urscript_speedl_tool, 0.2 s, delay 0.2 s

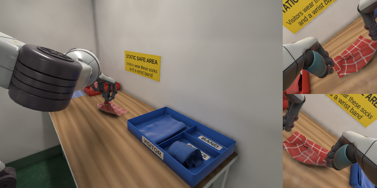R -198 354 847, 0 100 0, 75 0 66, 0, tips 19 50 154, 31 62 155, 7 63 153. L -306 351 1003, 0 100 -1, -86 -1 -51, 0, tips 19 -48 153, 31 -65 156, 6 -67 155. Base. Camera 477, 0 36 93, 100 -1 0

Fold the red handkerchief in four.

speedl(in_tool([0.000, -0.076, 0.049, 0.00, 0.00, 0.00]), a=5) # right
rq_move(255) # right
set_thumb([0.000, 0.000, 0.000]) # right
set_index([0.000, 0.000, 0.000]) # right
set_middle([0.000, 0.000, 0.000]) # right
speedl(in_tool([0.000, -0.029, 0.019, 0.01, -0.04, -0.03]), a=5) # left
rq_move(131) # left
set_thumb([-0.002, 0.016, -0.002]) # left
set_index([-0.005, -0.006, -0.003]) # left
set_middle([0.000, -0.017, -0.004]) # left
set_base([0.000, 0.000, 0.00])
